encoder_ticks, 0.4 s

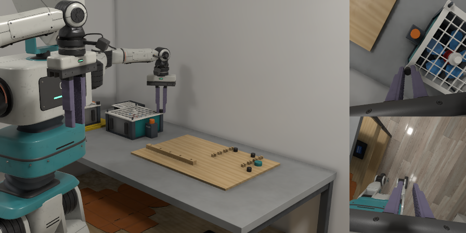R joints 137 44 -98 113 -50 100 -110, 329 -174 1189, 0 0 -100, 0 -100 0, 26. L joints 87 123 -90 62 -86 88 -127, 31 781 955, 0 -1 -100, -92 -40 0, 17. Torso joints 389. Base. Camera 1068 -1042 1521, -45 85 -27, 88 47 2
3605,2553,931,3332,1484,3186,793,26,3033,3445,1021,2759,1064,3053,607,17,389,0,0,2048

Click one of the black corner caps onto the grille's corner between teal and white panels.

3605,2553,930,3333,1483,3185,794,26,3031,3443,1023,2756,1064,3056,606,32,390,0,0,2048
